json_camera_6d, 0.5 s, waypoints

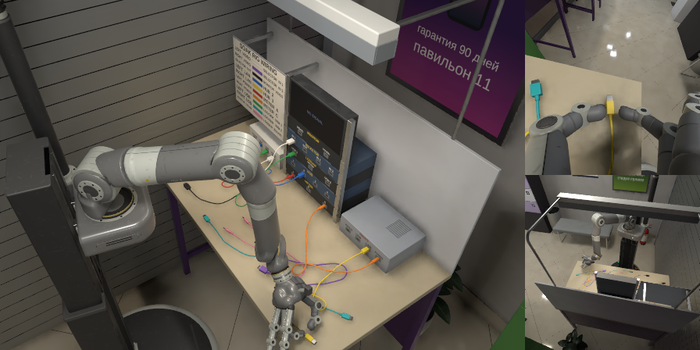R 134 469 1405, 40 92 4, -75 35 -56, 18, tips 0 -22 158, 30 122 159, 0 20 160, -30 125 157. Camera 1338, 0 -73 -69
{"arm": {"position": [0.134, 0.469, 1.405], "rotation": [0.524, -0.193, -0.829, -0.752, 0.353, -0.557], "gripper": 0.018, "thumb": [0.000, -0.022, 0.158], "index": [0.030, 0.122, 0.159], "middle": [0.000, 0.020, 0.160], "ring": [-0.030, 0.125, 0.157]}}

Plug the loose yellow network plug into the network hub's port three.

{"arm": {"position": [0.132, 0.487, 1.423], "rotation": [0.518, -0.180, -0.836, -0.767, 0.334, -0.547], "gripper": 0.018, "thumb": [0.000, -0.022, 0.158], "index": [0.030, 0.125, 0.157], "middle": [0.000, 0.020, 0.160], "ring": [-0.030, 0.125, 0.157]}}
